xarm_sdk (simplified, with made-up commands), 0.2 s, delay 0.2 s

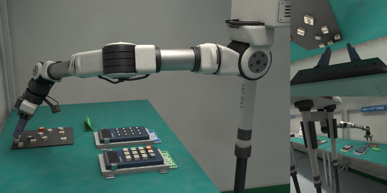R 873 -373 63, 45 -12 -89, 25 97 0, 50. Base. Camera 844 863 508, -32 -91 -27, -94 33 0
arm.set_servo_cartesian([872.7, -373.3, 63.0, -179.9, 27.6, 165.3])
arm.set_gripper_position(387)
base.move(0.0, 0.0, 0.0)

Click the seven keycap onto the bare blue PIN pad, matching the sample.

arm.set_servo_cartesian([873.4, -374.0, 52.3, -179.9, 27.4, 165.3])
arm.set_gripper_position(180)
base.move(-0.2, -0.2, 0.0)
